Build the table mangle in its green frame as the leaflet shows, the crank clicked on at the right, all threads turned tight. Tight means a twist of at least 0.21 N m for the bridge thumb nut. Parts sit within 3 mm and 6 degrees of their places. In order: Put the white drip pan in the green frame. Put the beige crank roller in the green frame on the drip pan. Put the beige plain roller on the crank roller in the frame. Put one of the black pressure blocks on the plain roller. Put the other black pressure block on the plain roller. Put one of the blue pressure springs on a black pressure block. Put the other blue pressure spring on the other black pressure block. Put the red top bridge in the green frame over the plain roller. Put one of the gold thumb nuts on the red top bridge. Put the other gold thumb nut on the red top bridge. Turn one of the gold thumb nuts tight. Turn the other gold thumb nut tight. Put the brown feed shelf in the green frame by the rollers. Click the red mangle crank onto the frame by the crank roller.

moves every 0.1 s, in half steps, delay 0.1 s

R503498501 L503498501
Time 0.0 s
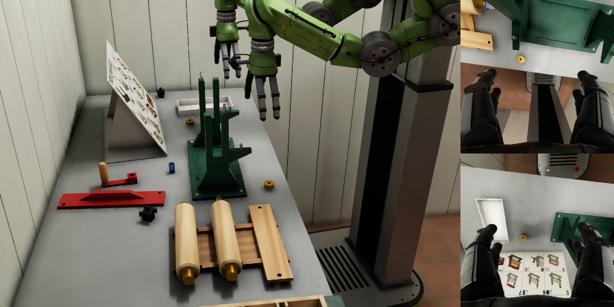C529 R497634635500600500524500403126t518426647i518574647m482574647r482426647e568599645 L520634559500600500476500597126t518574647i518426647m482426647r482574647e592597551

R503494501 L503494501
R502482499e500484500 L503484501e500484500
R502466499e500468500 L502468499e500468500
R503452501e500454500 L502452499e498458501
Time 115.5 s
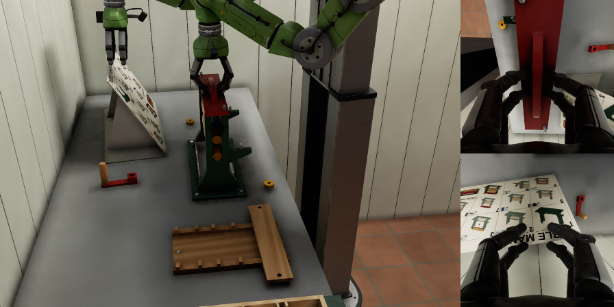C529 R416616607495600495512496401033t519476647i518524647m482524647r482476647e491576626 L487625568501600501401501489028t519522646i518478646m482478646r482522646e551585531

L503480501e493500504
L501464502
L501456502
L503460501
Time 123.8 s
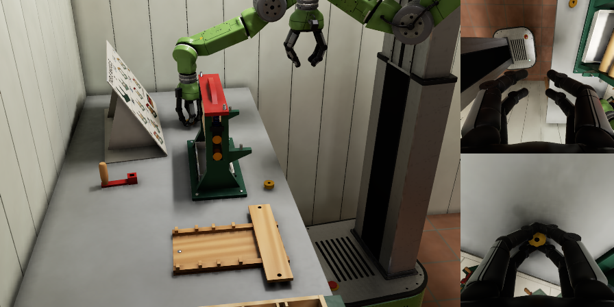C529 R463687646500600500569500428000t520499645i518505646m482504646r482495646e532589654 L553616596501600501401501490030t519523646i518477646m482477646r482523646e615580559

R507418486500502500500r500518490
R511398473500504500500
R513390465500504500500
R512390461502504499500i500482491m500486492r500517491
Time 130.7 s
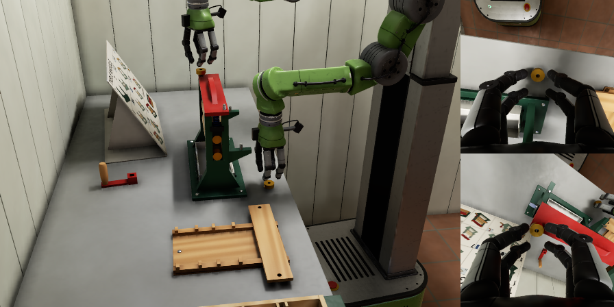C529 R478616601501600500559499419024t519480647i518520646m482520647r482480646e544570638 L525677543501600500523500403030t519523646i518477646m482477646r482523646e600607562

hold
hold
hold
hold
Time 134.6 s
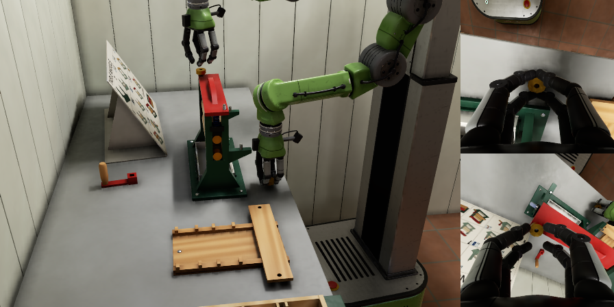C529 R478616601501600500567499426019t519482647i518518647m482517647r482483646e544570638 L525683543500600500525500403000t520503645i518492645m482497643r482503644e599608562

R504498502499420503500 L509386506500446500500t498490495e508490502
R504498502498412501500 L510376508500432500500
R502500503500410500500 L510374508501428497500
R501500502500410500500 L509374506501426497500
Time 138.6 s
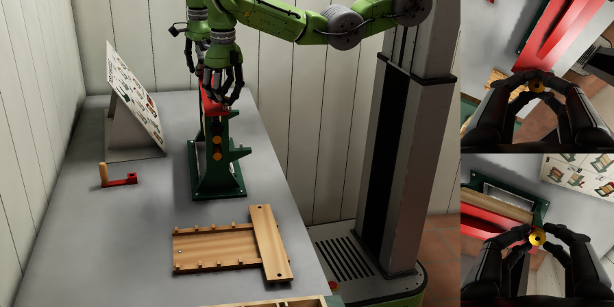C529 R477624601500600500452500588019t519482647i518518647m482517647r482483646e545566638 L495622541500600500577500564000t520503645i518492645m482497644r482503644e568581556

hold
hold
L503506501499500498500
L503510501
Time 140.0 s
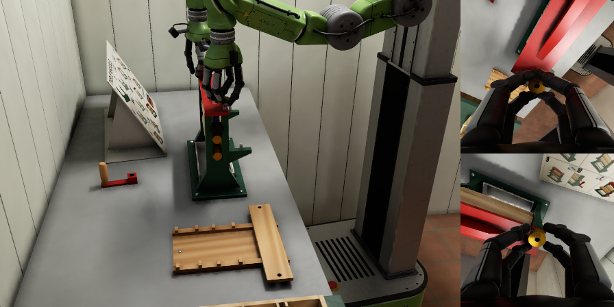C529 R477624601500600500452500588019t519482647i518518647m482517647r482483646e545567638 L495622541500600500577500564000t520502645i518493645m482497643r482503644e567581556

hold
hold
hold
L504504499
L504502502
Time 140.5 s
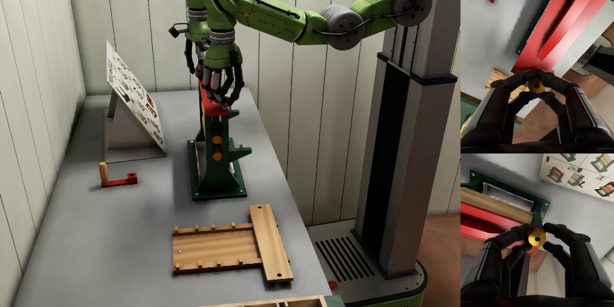C529 R477624601500600500452500588019t519482647i518518647m482517647r482483646e545567638 L495622541500600500577500564000t520502645i518493645m482497643r482503644e568581556

L504502502
L504500499
L505498497
L504500499
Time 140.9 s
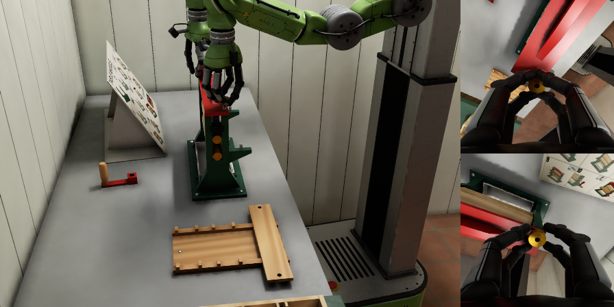C529 R477624601500600500452500588019t519482647i518518647m482517647r482483646e545567638 L495622541500600500577500564000t520502645i518492645m482497643r482503645e568581556

L501498502
L498496504
L501496502
L503500501
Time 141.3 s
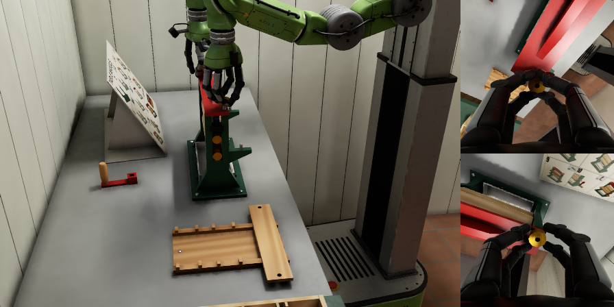C529 R477624601500600500452500588019t519482647i518518647m482517647r482483646e545567638 L495622540501600500577500564000t520503645i518493645m482497643r482503645e568581556

L501504502
L501504502
L501502502
L501504502
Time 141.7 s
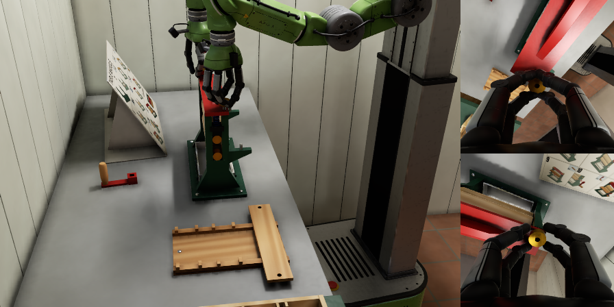C529 R477624601500600500452500588019t519482647i518518647m482517647r482483646e545567638 L495623540501600500577500564000t520503645i518493645m482497643r482503645e568582556

L503504501
L503504501
L501504502503498501500
L501504502
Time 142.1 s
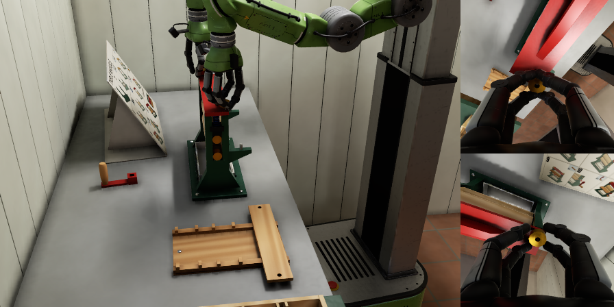C529 R477624601500600500452500588019t519482647i518518647m482517647r482483646e545567638 L495624540501600500577500564000t520502645i518493645m482498643r482503645e568582556

hold
L504506502503500501500
hold
L503506501503502501500
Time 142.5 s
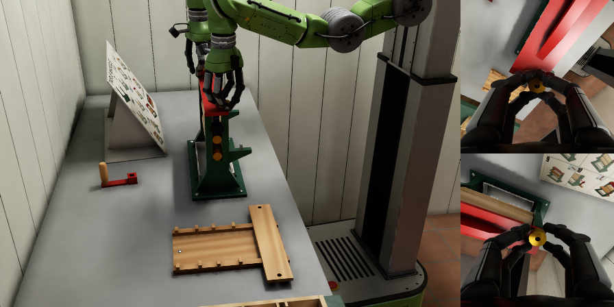C529 R478624601500600500452500588019t519482647i518518647m482517647r482483646e545567638 L495625540500600502576499564000t520502645i518493645m482497643r482503645e568583555

hold
L504504502503500501500
hold
hold
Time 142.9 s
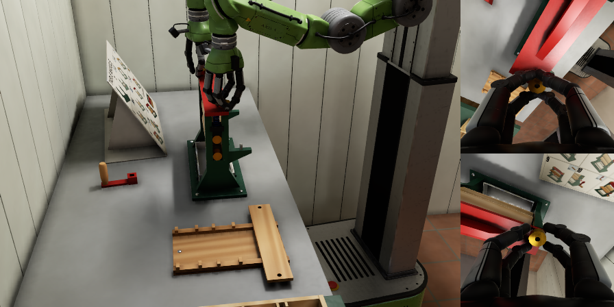C529 R477624601500600500452500588019t519482647i518518647m482517647r482483646e545567638 L495625540499600503577499564000t520502645i518493645m482497643r482503645e568583555

L501498502500500500500
hold
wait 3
R501500502500502500500t500505500i500495500m500495500r500504500 L501500502500528500500t498488494i500518491m500513493r500483491
R501500502500504500500 L501500502500558500500i500519490m500514492r500482490
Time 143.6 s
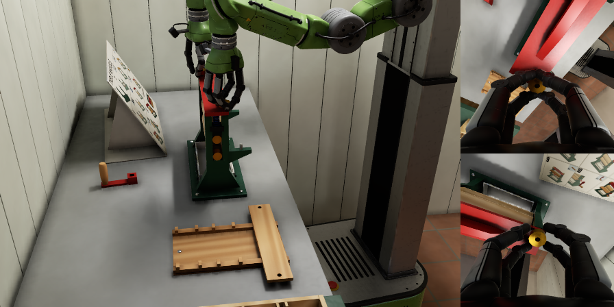C529 R477624601500600500452500588019t519482647i518518647m482517647r482483646e545567638 L495625540499600504577498564000t520502645i518493645m482498643r482503645e569583555

R501498502500508500500t500505500i500495500m500495500r500505500 L501500502500586500500m500515492
R501498502500512500500t500505500i500495500m500495500r500505500 L501500502500604500500t498488493
R503498501500522500500t500505500i500495500m500495500r500505500 L501500502500612500500
R503498501500536500500t500505500i500494500m500494500r500499500 L501500502500614500500
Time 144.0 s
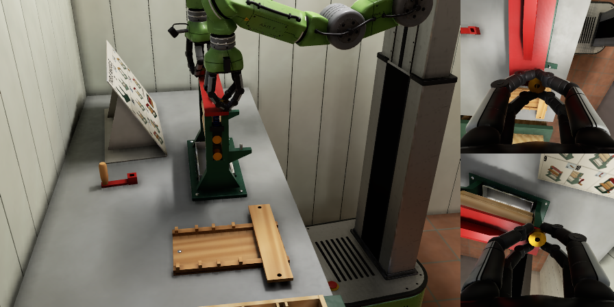C529 R477624601500600500457500590008t519489647i518512647m482512647r482487647e545567638 L495625540501600504599498512000t520502645i518493645m482498643r482504645e568580555

R503500501500566500500t500505500i500494500m500500499r500499500 L502500503501612502500
R501500502500596500500t500501499i500497498m500497498r500503499 L504500502500612500500
R503500501500610500500t500506497i500490495m500487495r500513495 L504500502500612500500
R504500502500612500500t500512493i500482490m500479490r500520491 L504500502500612500500
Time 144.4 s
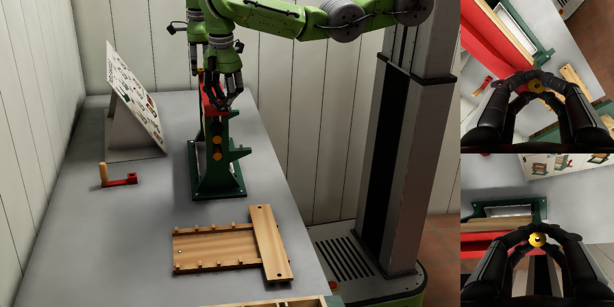C529 R477624601500600501502499600000t519492647i518508647m482512647r482488647e545569638 L495625540503600501576499435000t520501644i518493645m482498643r482504645e568576555

R506498501500612500500t500515492i500478488m500474487r500523488 L504498502500612500500
R504498499501612502500 L504500502502612499500
R502498499501612502500 L504500502502614499500
R502496499500612500500 L506498501500614500500
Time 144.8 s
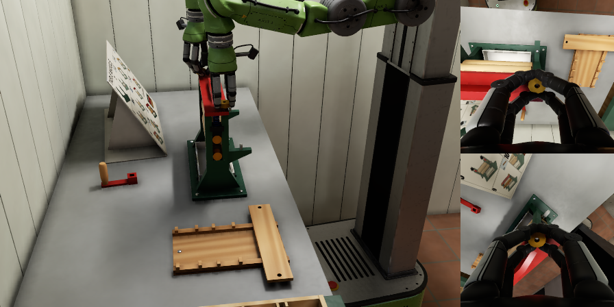C529 R477625601501600500575499566000t519495645i518506646m482508646r482491645e544574638 L495625540503600499503499400000t520501644i518493645m482498643r482504645e568572556

R503496501500614500500r500519490 L506500501498612501500
R503496501500614500500 L504500499500612500500
R502496499500612500500 L504500499499612498500
R500496500500612500500e493506497 L504498499500612500500e503506501
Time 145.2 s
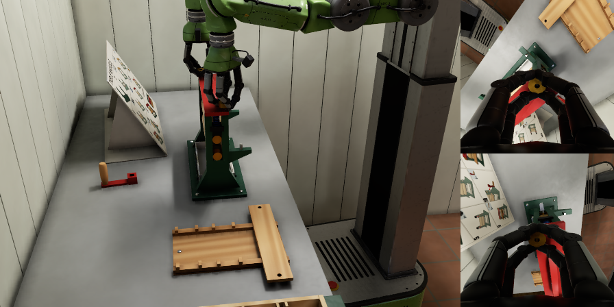C529 R478625601501600500598499478000t519495645i518506645m482505645r482493645e543579637 L495625540501600497421499439000t520501644i518493645m482498643r482504645e571569557

R501496502501612502500 L504498499500612500500
R503496501501612502500 L503500498498612501500
R503496501498612501500 L503500498498612501500
R501496502498612501500 L503498498500612500500
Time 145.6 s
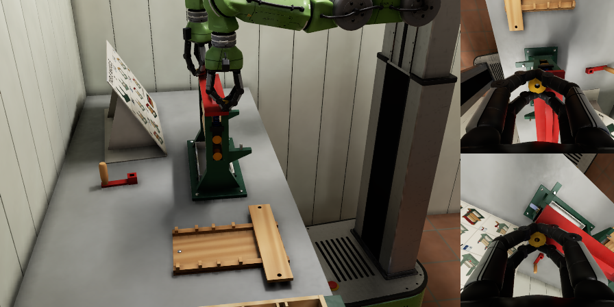C529 R477625601500600501558500419000t519495645i518506645m482505645r482493645e543580637 L495625541499600497400499506000t520501644i518493645m482498643r482504645e572569557

R501496502500612500500 L503498498500612500500
R503496501500612500500 L503500498498612501500
R503496501500612500500 L503498498498612501500
R503496501500612500500e494506499 L502498499500610500500
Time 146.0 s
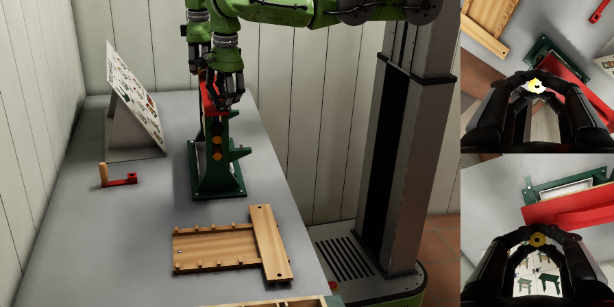C529 R477625601500600500480500402000t519495645i518506645m482505645r482493645e542584637 L495625540497600499437499578000t520501644i518493645m482498643r482505645e573566557

R503496501500612500500 L502500499501602502500
R503496501500612500500e497500499 L502498499501588502500
R503496501500612500500 L502498499498554501500
R503496501500612500500 L502500499498520501500
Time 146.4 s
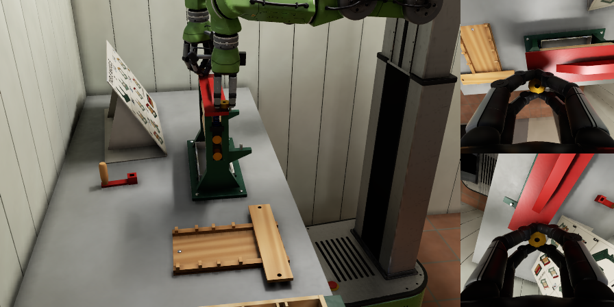C529 R477625601500600500409500458000t519495645i518506645m482505645r482493645e542586637 L495625540497600502512498599000t520501644i518493645m482498643r482505645e573562556

R503496501501608502500e499504498 Le494560499
R503496501501598502500e499494498 Le492568498
R503496501500562500500
hold
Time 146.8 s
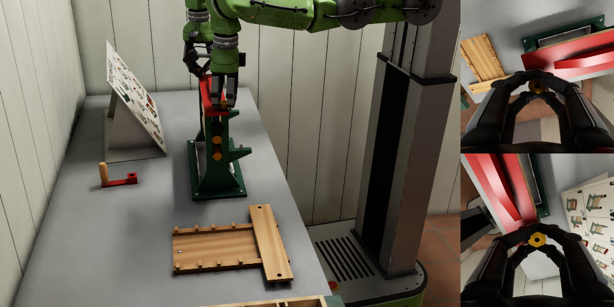C529 R477625601500600500403500524000t519495645i518506645m482505645r482493645e542587636 L495625540497600501516499599000t520501644i518493645m482498643r482505645e573570556

Rt499510495i500483491m500484492r500516492
Rt499508496i500487493m500487494r500513494
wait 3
R503494501
hold
hold
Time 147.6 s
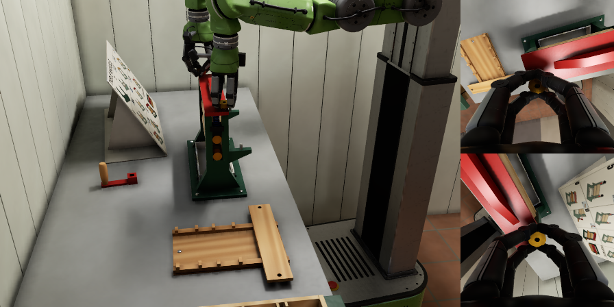C529 R477625601500600500406500534000t519495645i518506646m482505645r482493645e542587637 L495625540497600502516499599000t520501644i518493645m482498643r482505645e573570556

R503496501500496500500t499509496i500485493m500486493r500514493 L501498502500494500500t499489494
R503496501500490500500t499504497i500491495m500492495r500508495 L501496502500488500500t499495497i500513494m500507496r500487494
R503496501500478500500t499495500i500503499m500503499r500498499 L499494503501478502500t499507501i500500499m500494501r500502499
R503496501500464500500t499489501i500510501m500511501r500491501 L499494503501462502500t499515502i500491501m500486503r500512501
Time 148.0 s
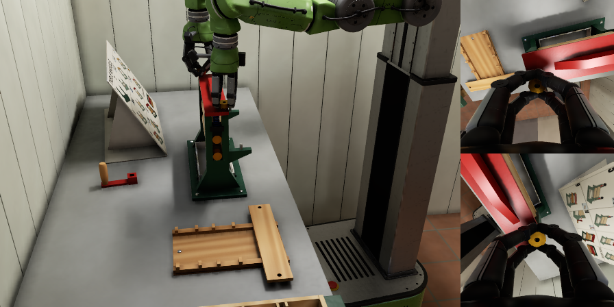C529 R477625601500600500404500529000t519494645i518506645m482506645r482492645e542586637 L495625540497600502510499599000t521502645i518493645m482498643r482504645e572570556

R503494501500434500500t500488502i500512502m500512502r500490502 L499494503498432501500t498516502i500489502m500484504r500515502
R503496501500404500500t500490502i500511502m500512502r500490502 L499496503498402501500t498513501i500489502m500485503r500515502
R503500501500390500500t500496501i500505501r500496501 L499498503500390500500t499504500i500493501m500492501
R501502502500388500500t500499500i500501500m500502500 L501500502500388500500i500498500m500499500r500502500
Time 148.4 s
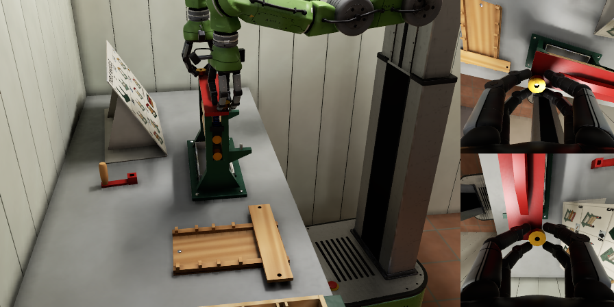C529 R477624601500600500403500474021t519481647i518518647m482518647r482482647e542585637 L495624541496600499456499590021t518519646i518482647m482482647r482519646e572573557

R501500502500386500500t500501500m500499500r500501500 L503498501500388500500t500498500i500501500r500498500
R503498501500388500500m500498500 L503498501500388500500
R504498502500388500500 L503498501500388500500
R504500502500388500500i500499500 L502500503500388500500
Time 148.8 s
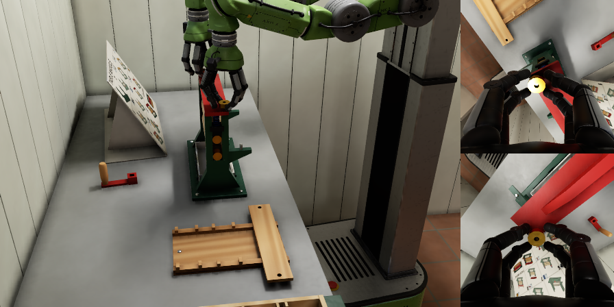C529 R477624601500600500454500411021t518482647i518518647m482518647r482482647e543582637 L495624540498600497404499528020t518517646i518482647m482482647r482518646e571576557

R501498502500388500500 L501498502500388500500
R501500502500388500500 L501498502500388500500
R501498502500388500500 L501498502500388500500
R503498501500390500500 L501500502500388500500
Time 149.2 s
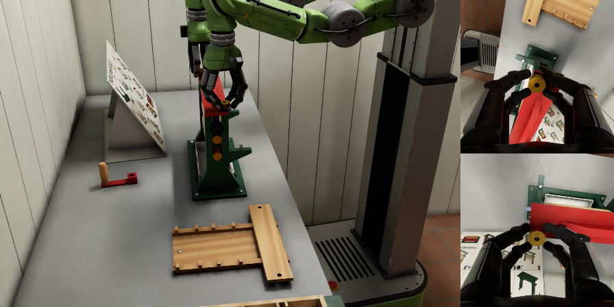C529 R477624601501600500535500406020t518482647i518518647m482518647r482483647e543578638 L495624541501600497414499448019t518517646i518482647m482482647r482518646e569580557

R503498501500388500500 L503498501500388500500
R504500502500388500500 L503498501500388500500e488504496
R503498501500388500500 L503498501500388500500
R503498501498388501500e499490498 L502498499500388500500e492494496
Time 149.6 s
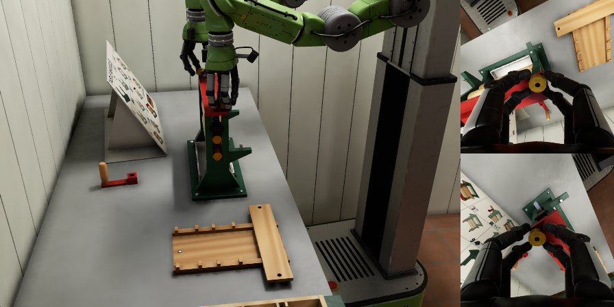C529 R477624601501600500593499462020t518482647i518518647m482518647r482483647e544574638 L495624541503600498481499402019t518517646i518482647m482482647r482518646e567582556

R503500501498388501500e498504501 L503500501500388500500e495490496
R502498503500388500500 L503498501500388500500
R502498503501388502500 L503498501500388500500
R503498501500388500500 L500498500500388500500
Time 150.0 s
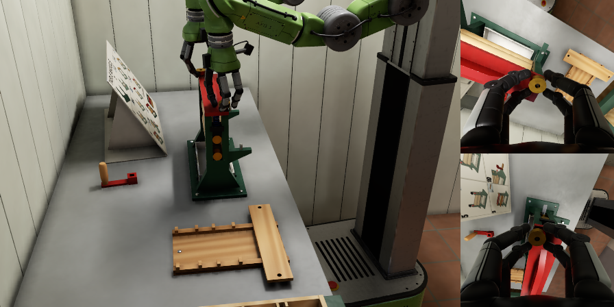C529 R477624601500600500585500552020t518482647i518517647m482518647r482483647e545572638 L495624540503600501567499426019t518517646i518482647m482482647r482518646e566583555

R503500501500388500500 L503500501500388500500
R501498502498388501500 L503498501500388500500
R503498501500388500500 L504498502500388500500
R503498501500388500500 L504498502500388500500
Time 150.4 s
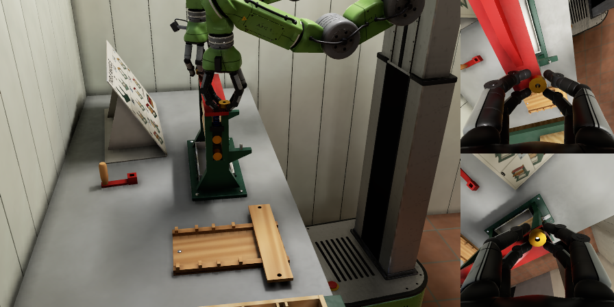C529 R477624601500600500530500596020t518482647i518517647m482518647r482483647e545569638 L495624540502600503599498490019t518517646i518482647m482482647r482518646e565586555

R501498502498388501500 L503498501500388500500
R502498503498388501500 L503498501500390500500
R503498501500388500500 L503498501500398500500
R503498501500394500500 L503498501498412501500
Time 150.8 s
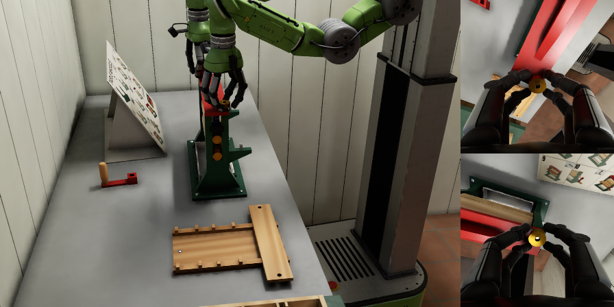C529 R477624601500600500449500586020t518482647i518517647m482518647r482483647e545566639 L495624540499600504576498565019t518517646i518482647m482482647r482518646e566589554

R503498501500424500500 L503498501498446501500
R502498503500456500500e497504499
R501498502500482500500
L502498503500500500500
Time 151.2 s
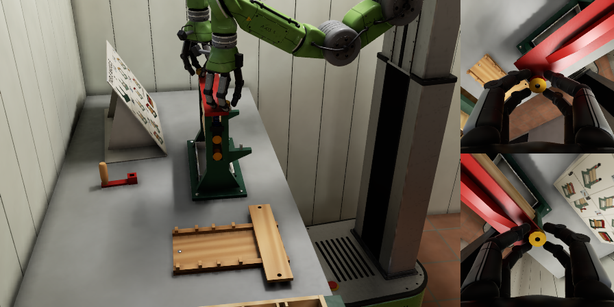C529 R477624601500600500415500552020t518482647i518517647m482518647r482483647e545564638 L495624540498600502551499586019t518517646i518482647m482482647r482518646e566591555

hold
hold
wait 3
R504500502 L500498500
hold
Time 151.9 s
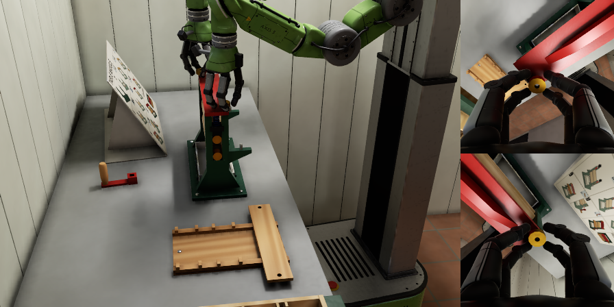C529 R477624601500600500415500552020t518482647i518517647m482518647r482483647e545564638 L495624541498600503550499586019t518517646i518482647m482482647r482518646e566591555

R501500502
hold
hold
R503498501500502500500t500506500i500494500m500494500r500505500 L503498501500502500500t500496500i500506500m500505500r500495500
